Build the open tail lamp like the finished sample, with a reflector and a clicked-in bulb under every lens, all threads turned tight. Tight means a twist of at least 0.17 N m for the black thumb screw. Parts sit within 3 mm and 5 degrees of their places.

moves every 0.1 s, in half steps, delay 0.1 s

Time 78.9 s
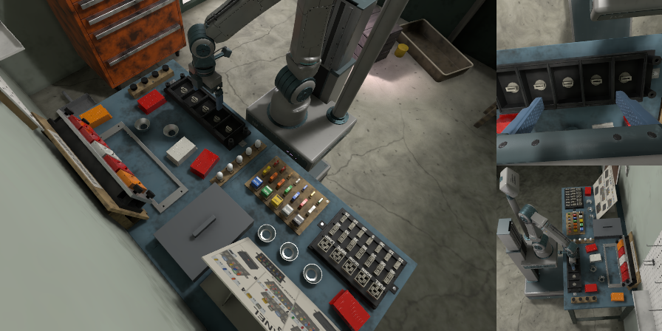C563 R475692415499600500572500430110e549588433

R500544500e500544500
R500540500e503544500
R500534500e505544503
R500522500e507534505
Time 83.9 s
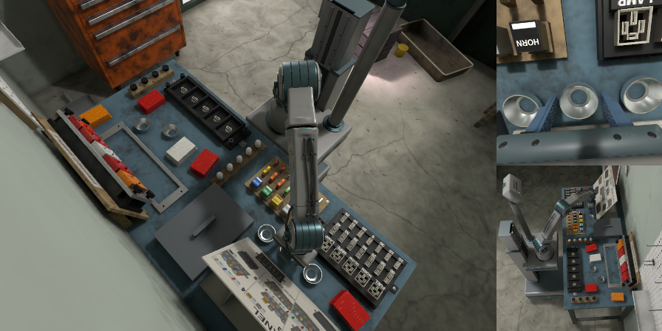C563 R544714289501600500572500431066e538623371

hold
hold
hold
hold
R500498500500500500480
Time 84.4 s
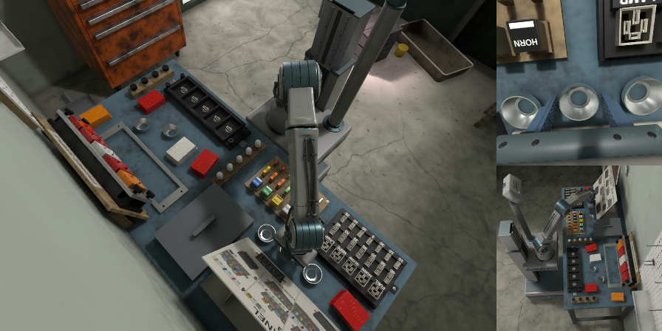C563 R544715289500600500572500431066e538623371

hold
hold
hold
R498484501500500500493
R498458501500500500504
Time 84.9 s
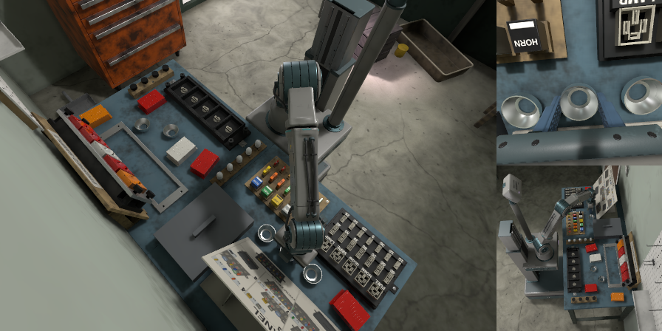C563 R544715289500600500572500431052e538622371

R498424504500496500500
R496400511500494500500
R484404537500486500500
R465438577503474500500
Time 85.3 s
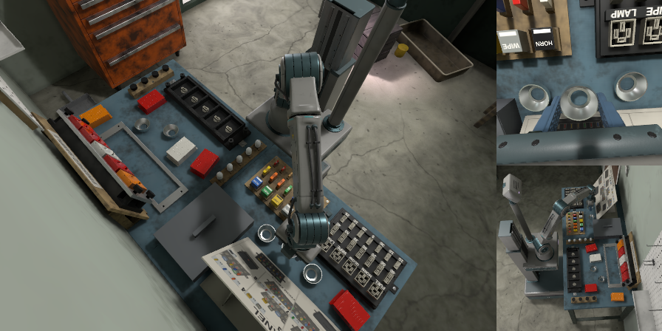C563 R543701290500600499573500432052e539619376

R451472607503464500500
R446492616502458499500
R446498619502454499500
R446502619502450499500
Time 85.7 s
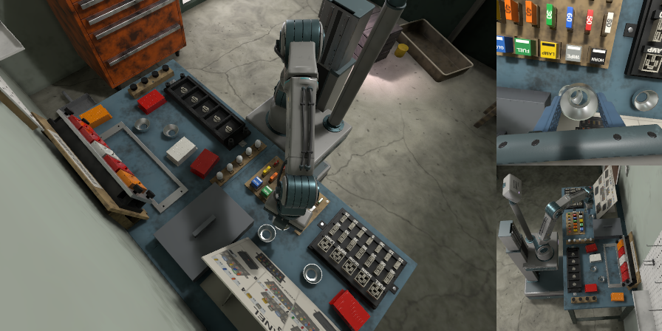C563 R535693309500600499587500451052e538609393

R446500619503448500500
R446500619503446500500
R446500619502444499500
R446502619500444500500
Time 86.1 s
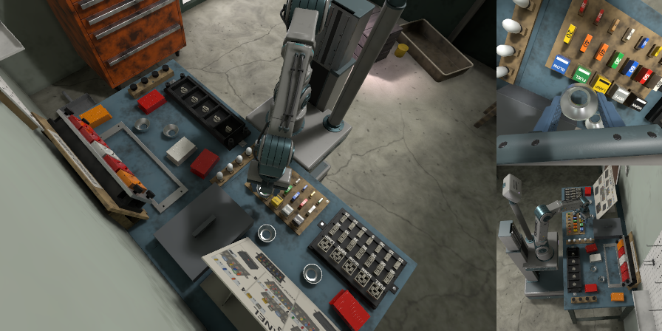C563 R524693333500600500599500485052e543603413

R446500619500444500500
R448500618503444500500
R446500619503446500500
R446500616502448499500
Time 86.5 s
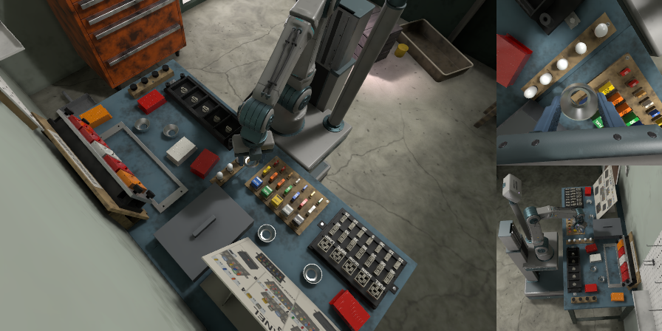C563 R513693357500600500597500524052e552601428

R445500617500450500500
R445500617500454500500
R448508612501458502500
R453522603503464500500
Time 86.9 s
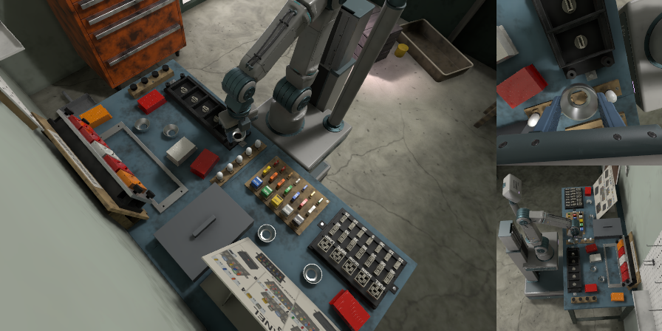C563 R503693378500600499585500553052e560602438

R464540575503472500500
R478554542501484502500
R492548515501492502500
R498526501
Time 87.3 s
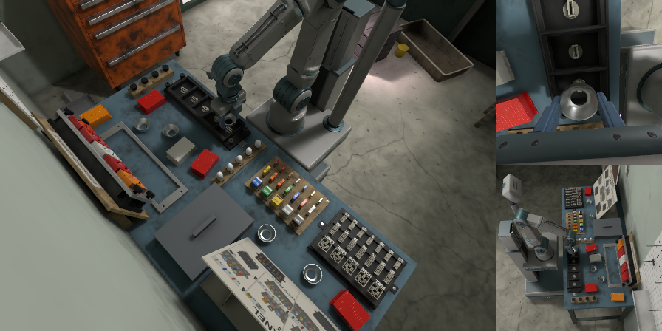C563 R494701397500600500570500571052e560602439

hold
hold
hold
hold
R500518500
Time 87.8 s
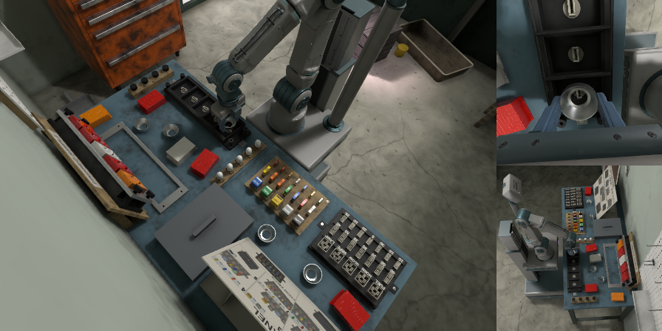C563 R494704397500600500569500572052e558602438

R500534500
R500538500
R500526500
R500516500
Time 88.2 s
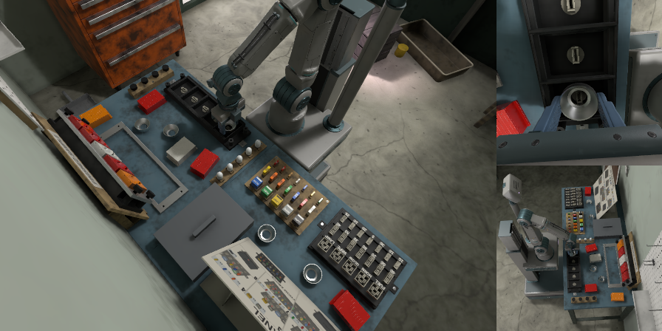C563 R494709397500600501569500572052e556601436

R500510500
hold
hold
hold
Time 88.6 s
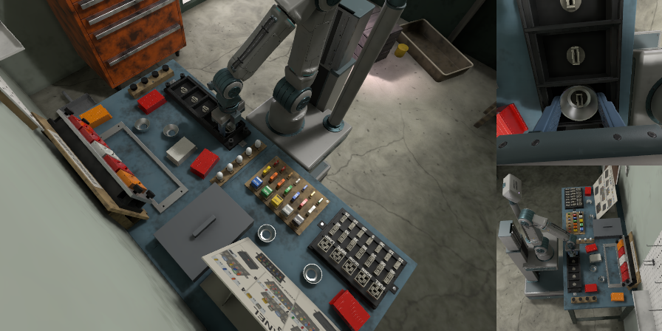C563 R494711397500600500569500572052e554601435

hold
hold
R503502500
hold
R503504500
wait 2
R497500500
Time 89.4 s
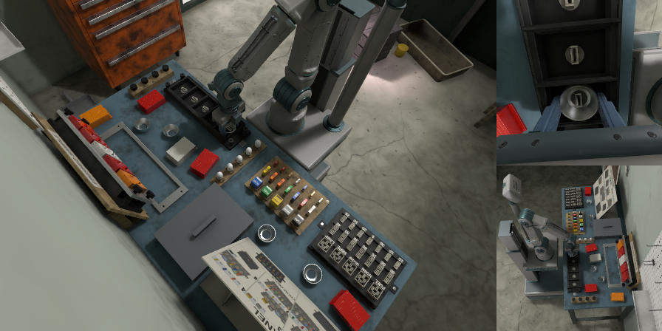C563 R494712397500600500569500572052e554601435

hold
hold
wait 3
R500500500500500500510
R500500500500500500508
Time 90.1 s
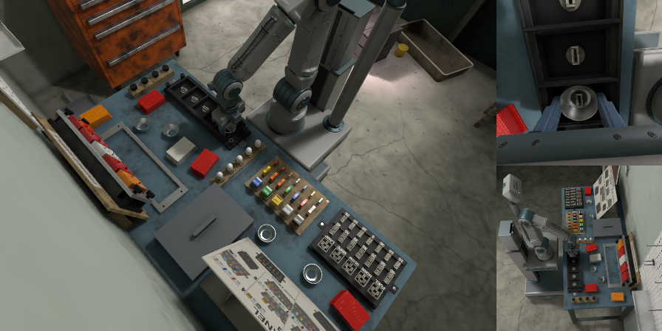C563 R494712397500600500569500572052e554601435

hold
hold
R500484500
R500454500
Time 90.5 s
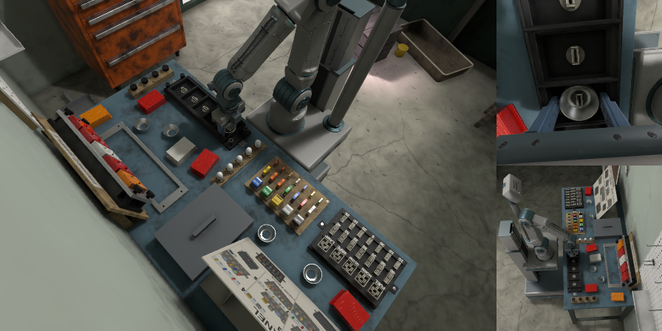C563 R494712397500600500569500572060e554601435

R507430486500504500500
R519418463500510500500
R535434433500518500500
R550464408500524500500
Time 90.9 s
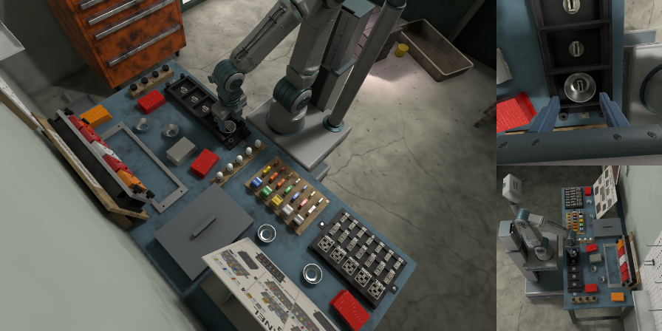C563 R496699394500600500571500570060e560602439

R560490389500530500500
R562500382500532500500
R562502382499534498500
R562504382499536498500
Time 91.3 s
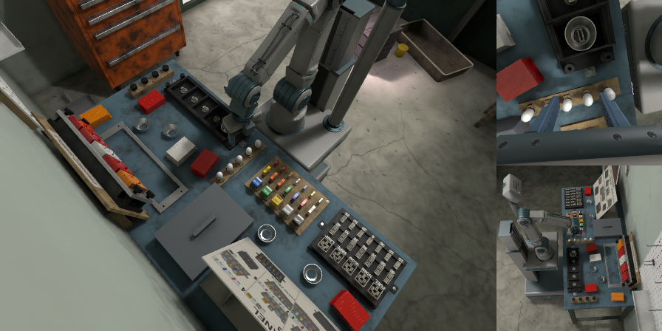C563 R507695373499600501584500555060e558601436

R561502383499538498500
R562502382498540501500
R562502382498542501500
R564502380499542498500
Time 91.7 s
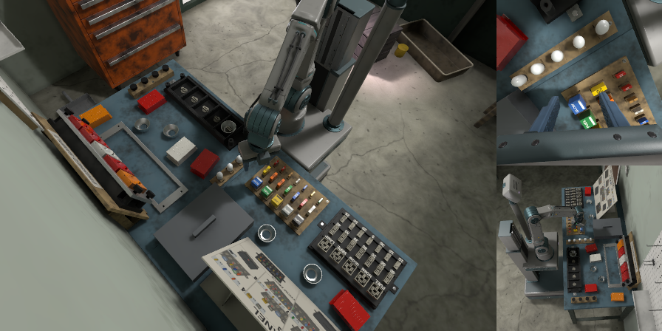C563 R520695349499600501595500531060e550601424

R562502382499540498500
R562502382497540500500
R562504382498540501500
R562502382498540501500
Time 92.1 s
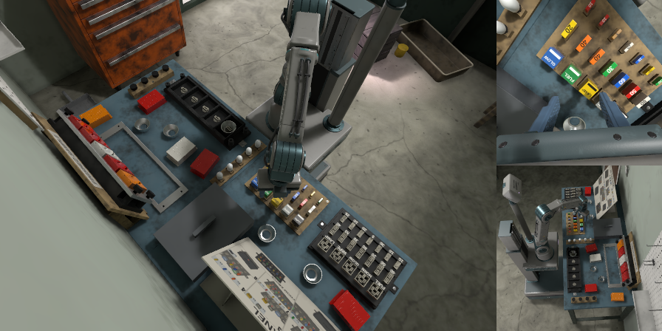C563 R531695328500600501600500506060e541604407

R562504382497538500500
R562502382497538500500
R561502383497536500500
R562502382500532500500
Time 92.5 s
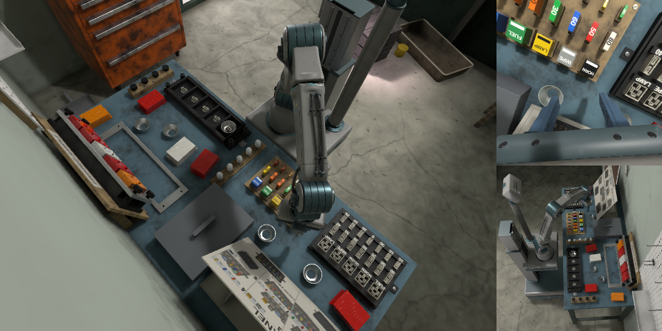C563 R546695301500600500597500475060e540613386

R559514390500528500500
R552534404498524501500
R535554433497518500500
R517562467
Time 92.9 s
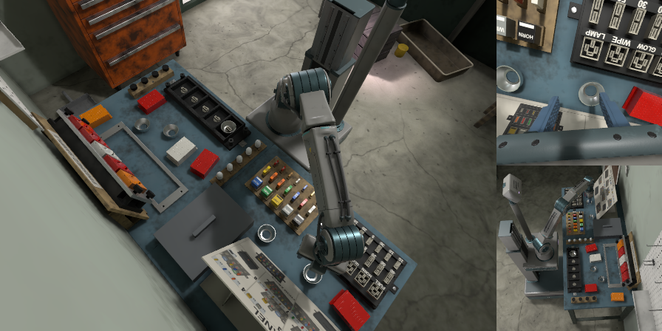C563 R558698279500600501590501456060e545627365

R501552492
R498526501
hold
hold
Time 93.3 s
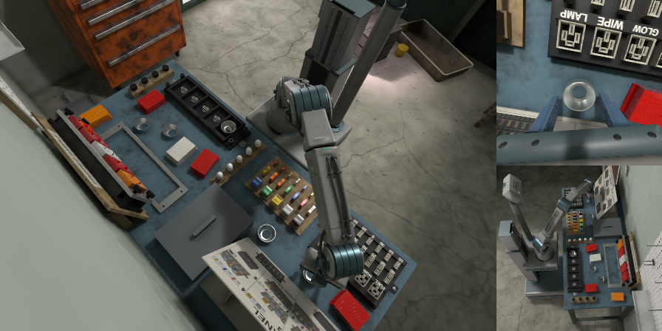C563 R561708275500600500588500452060e546632360

hold
hold
R500514500500502500506
R500528500
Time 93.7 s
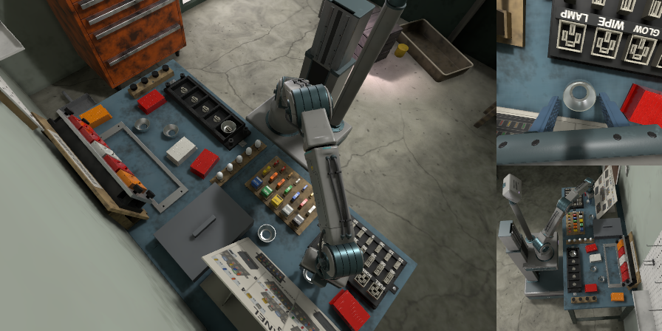C563 R561708275500600500588500452060e546631360

R500532500
R498522501
hold
hold
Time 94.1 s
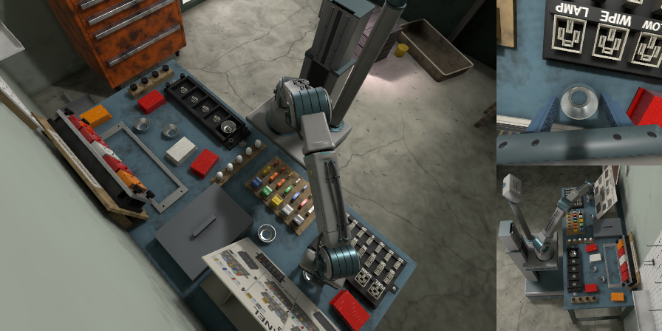C563 R561713275500600500587500452066e546633359

hold
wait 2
R500500500500500500480
hold
hold
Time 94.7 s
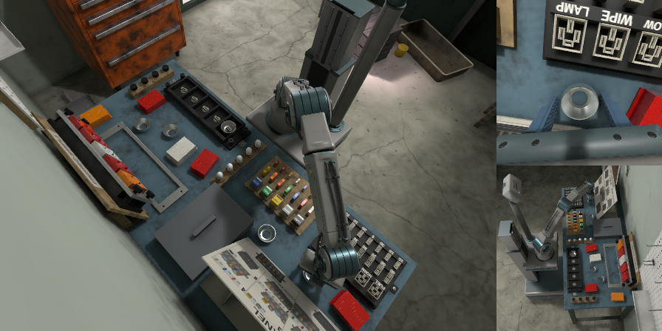C563 R561713275500600500587500452053e545633359

hold
R500482500500500500492
R500452500
R497418505500498500500
R493394516500494500500
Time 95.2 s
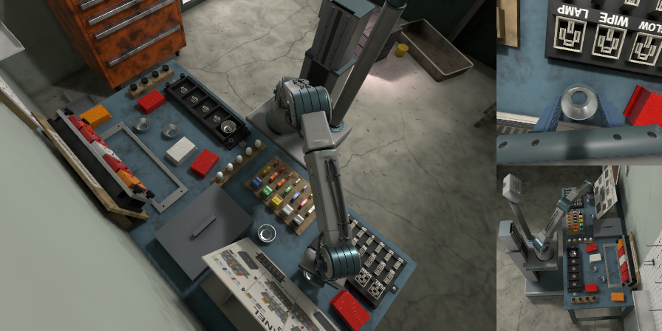C563 R561711275500600500587500452053e546632360

R475402542500490500500
R455440580500482500500e469434578
R437476608501476502500
R430494619501472502500
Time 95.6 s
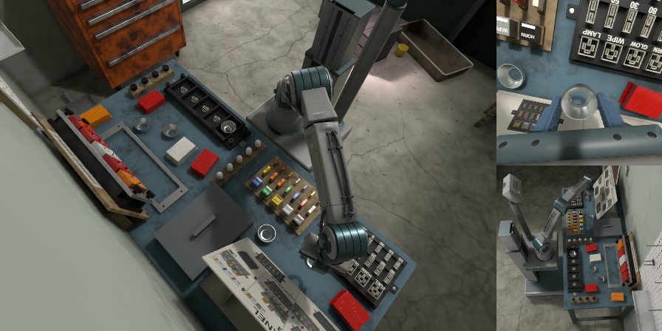C563 R557693281500600500590500456053e543622370

R430498619502470499500
R430500619502468499500
R429500620503466500500
R433500619503464500500
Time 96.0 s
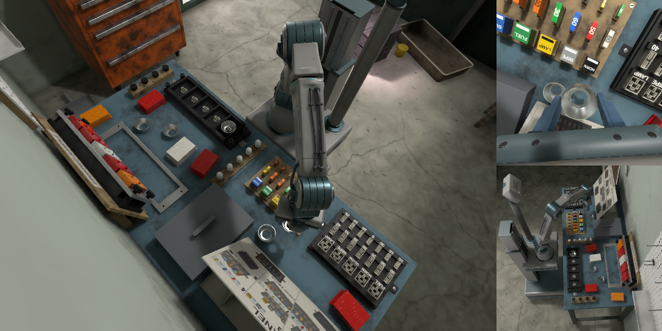C563 R541691307500600499598500478053e539609393

R432500618502464499500
R430500619500464500500
R430500619501462502500
R432500618503462500500
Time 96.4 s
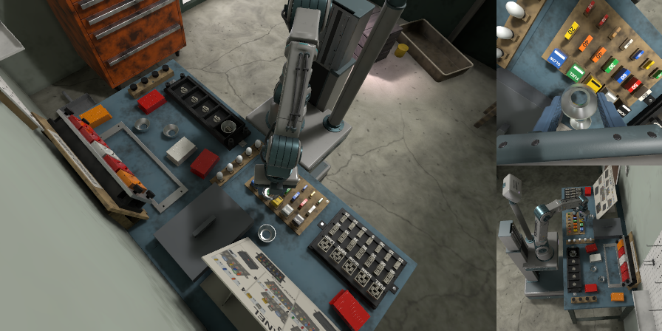C563 R527691331500600499600500504053e544603413

R432500618502462499500
R432500618502462499500
R432500618501462502500
R432500618501464502500
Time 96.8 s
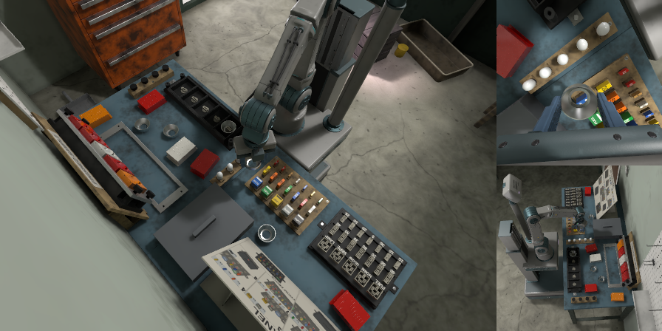C563 R513691356500600499595500530053e553601428

R430500619502464499500
R430500619502466499500
R431502616503468500500
R431500616501470502500
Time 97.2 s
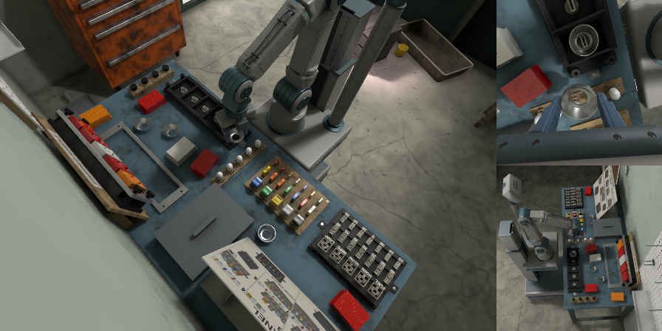C563 R499692380501600499585500553053e559601436

R432508612501472502500
R436520607501476502500
R451538581503482500500
R472554545501488502500
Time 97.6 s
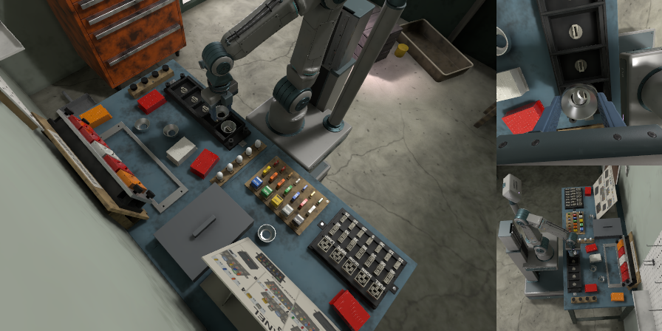C563 R486694403500600499573501568053e559602438

R489550515
R497526503
hold
hold
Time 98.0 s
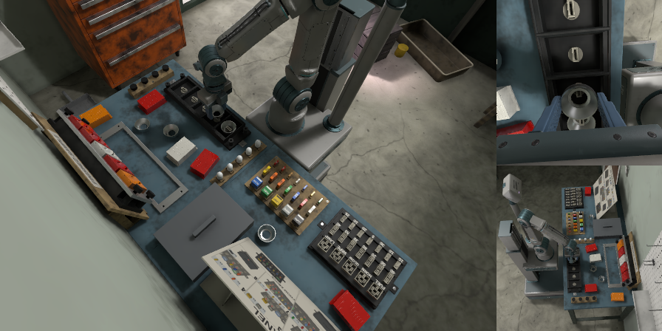C563 R482702408500600500569500572053e555601436

hold
hold
hold
R499520498
R497538500
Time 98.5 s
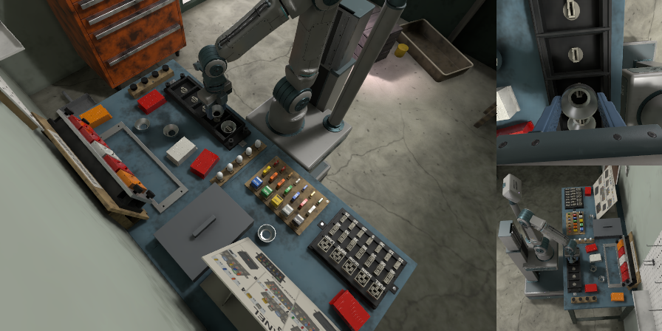C563 R482702408499600500569501572053e555601436

R498540501
R501526502
R500516500500500500500
R500510500
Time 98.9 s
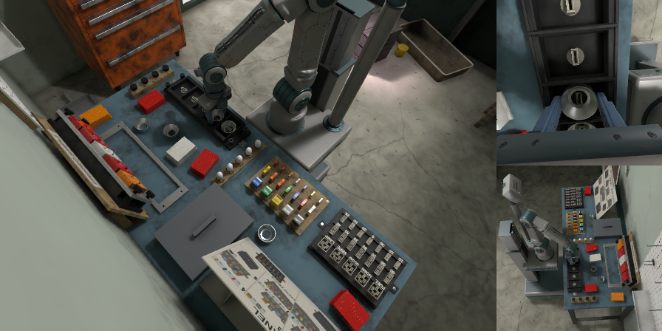C563 R482709408499600500569501572053e551601433

R500506500
hold
hold
hold
hold
